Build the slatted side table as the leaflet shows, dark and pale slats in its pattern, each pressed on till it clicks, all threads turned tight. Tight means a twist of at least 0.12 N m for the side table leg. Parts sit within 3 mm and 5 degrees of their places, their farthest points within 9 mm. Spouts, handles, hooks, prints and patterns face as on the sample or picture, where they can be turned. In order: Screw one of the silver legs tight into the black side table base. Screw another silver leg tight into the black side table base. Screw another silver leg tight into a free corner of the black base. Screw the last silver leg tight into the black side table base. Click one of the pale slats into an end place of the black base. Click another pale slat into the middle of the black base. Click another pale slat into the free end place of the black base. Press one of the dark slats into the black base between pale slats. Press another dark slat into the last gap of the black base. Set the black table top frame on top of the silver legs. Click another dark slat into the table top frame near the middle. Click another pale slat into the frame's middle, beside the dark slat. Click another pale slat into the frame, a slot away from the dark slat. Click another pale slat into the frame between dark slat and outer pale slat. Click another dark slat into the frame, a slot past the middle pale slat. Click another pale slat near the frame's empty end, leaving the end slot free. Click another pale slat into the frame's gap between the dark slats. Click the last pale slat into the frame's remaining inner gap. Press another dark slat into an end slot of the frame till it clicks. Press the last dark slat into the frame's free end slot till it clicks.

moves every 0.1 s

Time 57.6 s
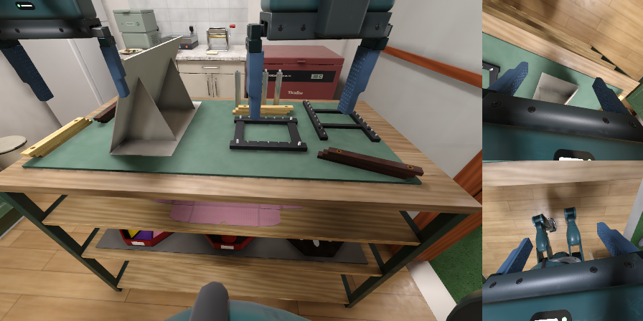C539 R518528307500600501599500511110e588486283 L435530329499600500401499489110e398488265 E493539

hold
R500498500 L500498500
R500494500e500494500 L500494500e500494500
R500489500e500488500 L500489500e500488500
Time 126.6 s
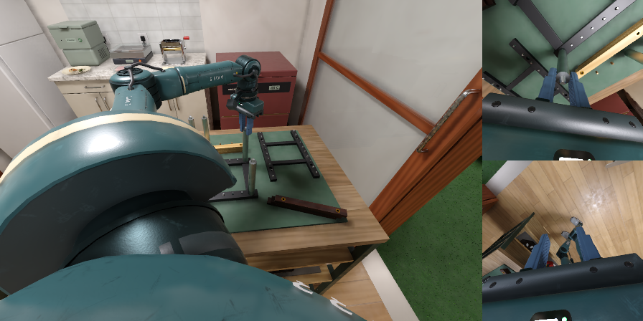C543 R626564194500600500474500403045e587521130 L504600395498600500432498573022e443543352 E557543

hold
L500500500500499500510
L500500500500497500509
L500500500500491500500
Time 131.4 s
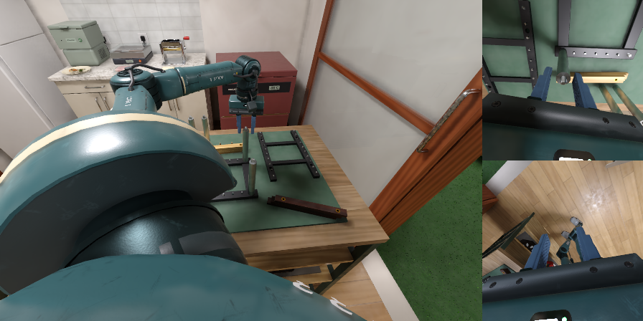C543 R626564194500600500474500403045e587521130 L504600395498600500400498510036e443544352 E557543

hold
Re500501500 Le500494500
hold
Re500501500 Le500494500
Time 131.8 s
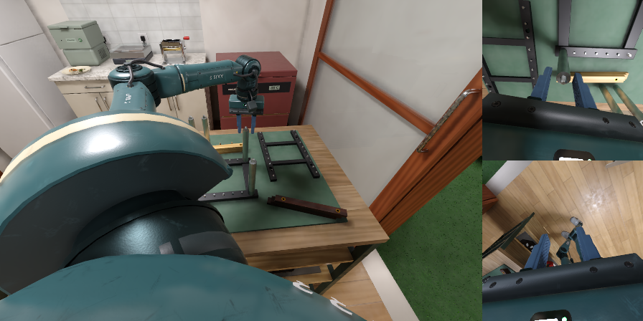C543 R626564194500600500474500403045e587521130 L504600395498600500400498510036e443542352 E557543

hold
Re500501500 Le500493500
hold
hold
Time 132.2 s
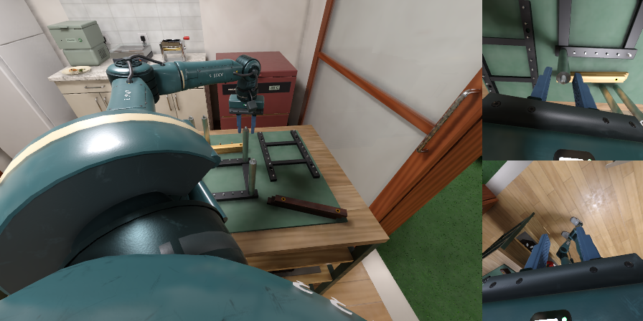C543 R626564194500600500474500403045e587522130 L504600395499600500400499510036e443539352 E557543

Re500501500 Le501494500
hold
Re500500500 Le501493500
hold
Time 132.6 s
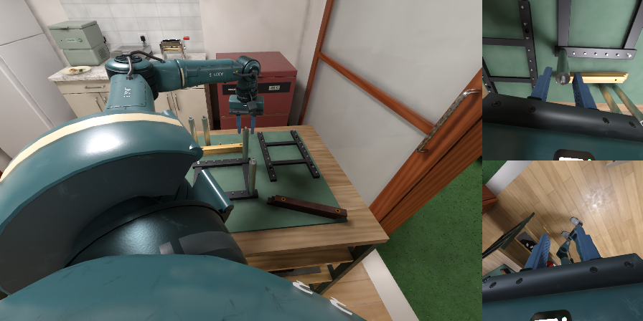C543 R626565194500600500474500403045e587522130 L504601395499600500400499510036e443537352 E557543

Re500501500 Le501493500
hold
hold
hold
hold
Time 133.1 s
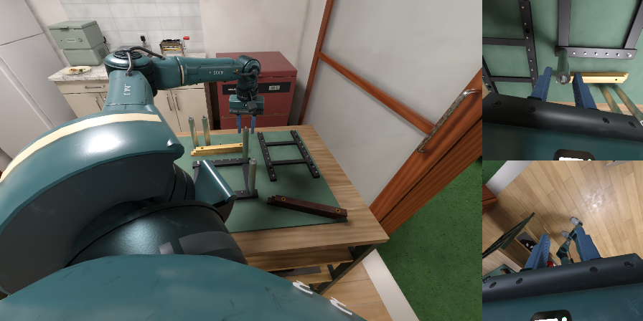C543 R626564194500600500474500403045e587522130 L504600395499600500401499510036e444535352 E557543

L499484500500499500510
L498469501500496500500
L493465505500484500500
L487473509500471501500
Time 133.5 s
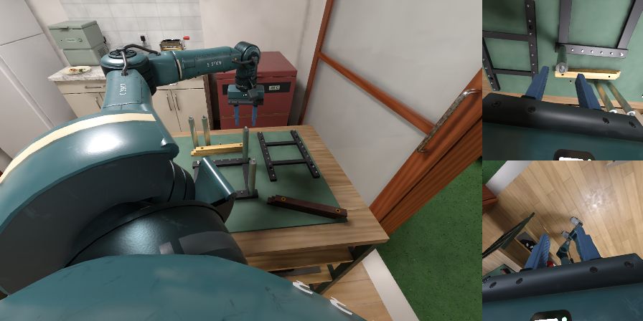C543 R626564194500600500474500403045e587522130 L502591396499600500400499500046e443535352 E557543

L482485512500459500500
L480496513500453500500
L478501514500450500500
L478502515500449500500
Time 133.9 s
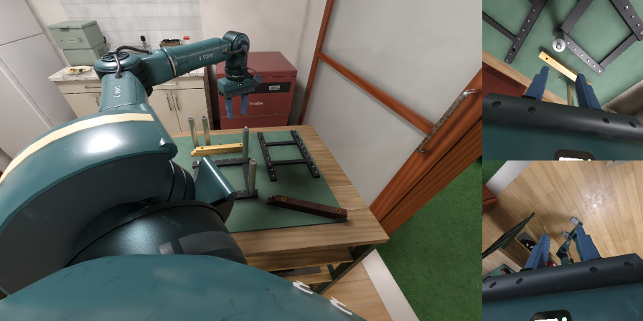C543 R626564194500600500474500403045e587522130 L494587401499600500420499440046e440536351 E557543

L478503515500448500500
L479503514500449501500
L479503514500449501500
L478503514501449500500
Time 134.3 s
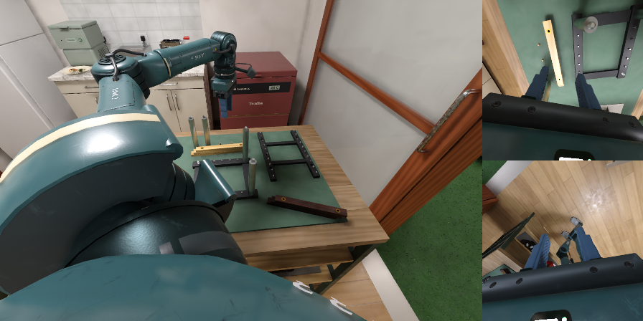C543 R626564194500600500474500403045e587522130 L485588407498600500483499401046e439537350 E557543

L478503515501449500500
L478503515500449500500
L479503515500449500500
L478503514500449500500
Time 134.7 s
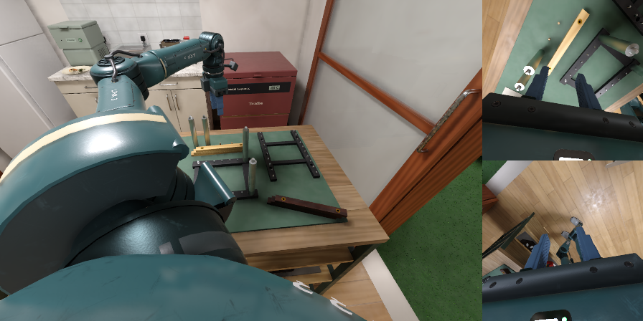C543 R626564194500600500474500403045e587522130 L476589414498600500554501416046e438538350 E557543

L478503514500449500500
L479503514500449501500e504496501
Re499498500 L479504515500449501500e505494502
L480505514501451500500e507496503
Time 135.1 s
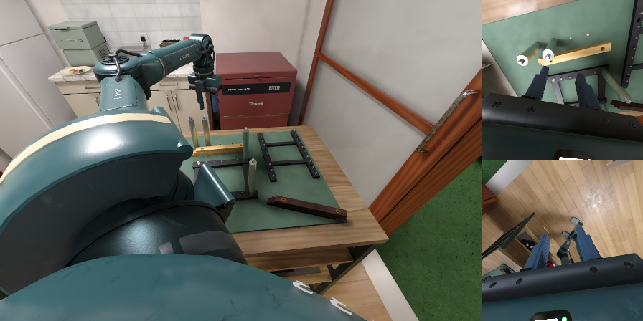C543 R626565194500600500474500403045e587522130 L467591420498600499597502475046e440537351 E557543

L483504512501460500500e506498502
L487505508500471500500
L494503504500485500500
hold
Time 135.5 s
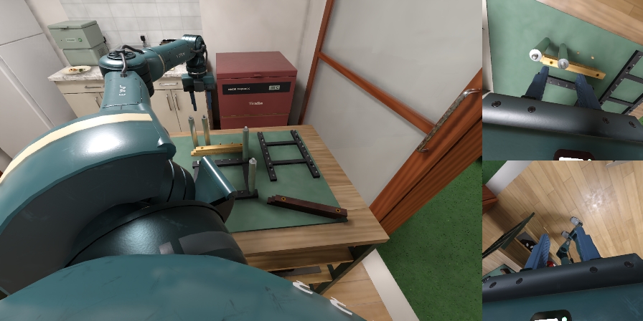C543 R626564194500600500474500403045e587522130 L461592423499600499598502518046e442536351 E557543

hold
L500500500
L500501500500500500489
L499508501
